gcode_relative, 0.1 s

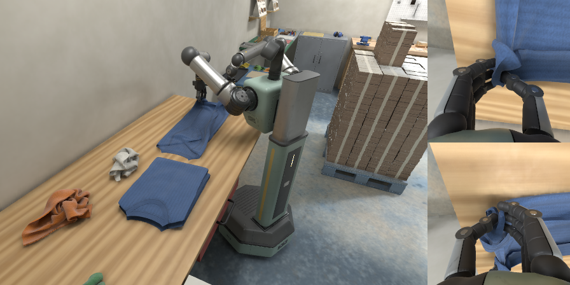R 388 11 917, -4 6 -100, -55 83 7, 5, tips 0 -9 142, 23 7 145, 0 14 147, -23 9 145. L 573 120 915, 2 -4 -100, -54 84 -5, 8, tips 0 11 143, 23 -11 146, 0 -14 147, -23 -10 145. Base. Camera -768 1047 1635, 65 -52 -55, -60 -80 3

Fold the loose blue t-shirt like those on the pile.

T1 G91 G1 X0.3 Y0.6 Z0.4 A0.0 B0.0 C0.0 S0.0
T2 G91 G1 X-0.8 Y-0.4 Z0.9 A0.0 B0.0 C0.0 S0.0
